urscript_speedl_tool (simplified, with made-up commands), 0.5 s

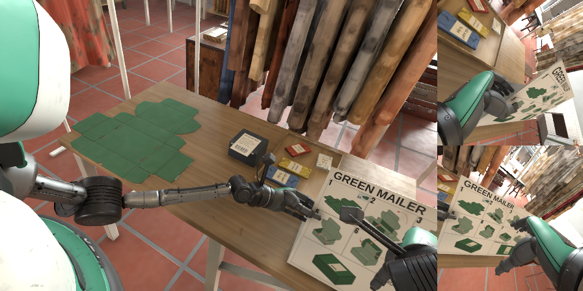R 359 449 209, 17 98 12, 78 -20 59, 96, tips 15 -12 123, 21 106 124, 4 106 125, -13 107 122, -28 104 102. L 305 567 391, 83 10 -55, -44 -49 -75, 26, tips 15 -26 124, 21 -67 125, 4 -67 125, -13 -68 122, -28 -70 110. Base. Camera 714, 5 66 75, 100 -7 0

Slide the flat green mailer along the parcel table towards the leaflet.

right: speedl(in_tool([0.000, 0.000, 0.000, 0.00, 0.00, 0.00]), a=5)
right: rq_move(0)
right: set_thumb([0.000, 0.000, 0.000])
right: set_index([0.000, 0.000, 0.000])
right: set_middle([0.000, 0.000, 0.000])
right: set_ring([0.000, 0.000, 0.000])
right: set_little([0.000, 0.000, 0.000])
left: speedl(in_tool([-0.007, -0.002, -0.066, 0.00, 0.00, 0.00]), a=5)
left: rq_move(186)
left: set_thumb([0.000, 0.000, 0.000])
left: set_index([0.000, 0.000, 0.000])
left: set_middle([0.000, 0.000, 0.000])
left: set_ring([0.000, 0.000, 0.000])
left: set_little([0.000, 0.000, 0.000])
set_base([0.000, 0.000, 0.000])
